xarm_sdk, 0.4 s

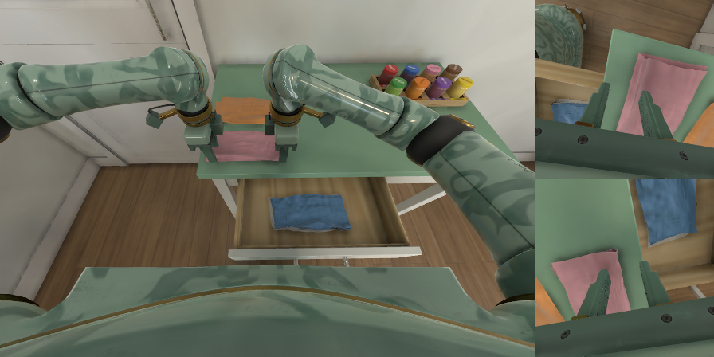R 452 -40 894, 0 -1 -100, -100 -1 0, 39. L 454 148 892, 0 0 -100, 100 2 0, 39. Base. Head 0 62. Camera 159 0 1285, 47 0 -88, 0 -100 0
right.set_servo_cartesian([452.2, -40.2, 893.9, -180.0, -0.5, -89.7])
right.set_gripper_position(299)
left.set_servo_cartesian([454.3, 147.8, 891.7, 179.8, -0.2, 91.3])
left.set_gripper_position(303)
base.move(0.0, 0.0, 0.0)
head.move(0.0, 61.9)

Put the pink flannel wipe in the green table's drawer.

right.set_servo_cartesian([461.8, -32.4, 872.9, -178.7, -0.5, -90.2])
left.set_servo_cartesian([463.3, 151.3, 871.1, 178.5, -0.2, 90.7])
base.move(0.0, 0.1, 0.0)
